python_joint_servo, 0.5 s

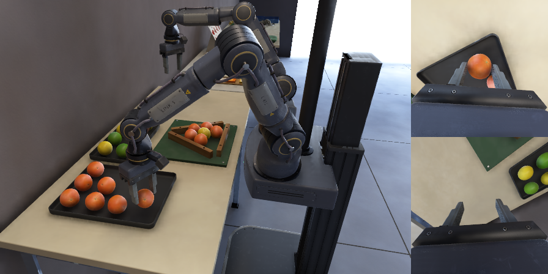R joints 1 34 4 60 -22 87 34, 561 -280 231, 0 0 -100, 50 86 0, 68. L joints 25 25 2 97 -24 53 -39, 435 404 61, 0 0 -100, 49 87 0, 52. Torso joints 516. Base. Camera 116 1043 628, 19 -86 -48, -98 -22 1
right.servo_j([0.011, 0.585, 0.062, 1.052, -0.388, 1.521, 0.590])
right.gripper.move(0.068)
left.servo_j([0.439, 0.430, 0.034, 1.688, -0.420, 0.924, -0.687])
left.gripper.move(0.052)
torso.move(0.516)
base.move(0.000, 0.000, 0.000)

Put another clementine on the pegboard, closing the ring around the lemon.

left.servo_j([0.256, 0.323, 0.093, 1.910, -0.294, 0.951, -0.354])
left.gripper.move(0.049)
